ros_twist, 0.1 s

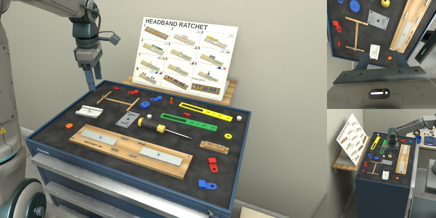R 499 141 164, -1 -1 -100, -92 -40 1, 70. Base. Camera -39 -368 538, 74 35 -57, 43 -90 0

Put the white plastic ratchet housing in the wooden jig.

twist: {linear: {x: 0.054, y: 0.153, z: -0.183}, angular: {x: -0.05, y: 0.00, z: -0.76}}
gripper: {position: 0.070}
cmd_vel: {linear: {x: 0.000, y: 0.000}, angular: {z: 0.00}}
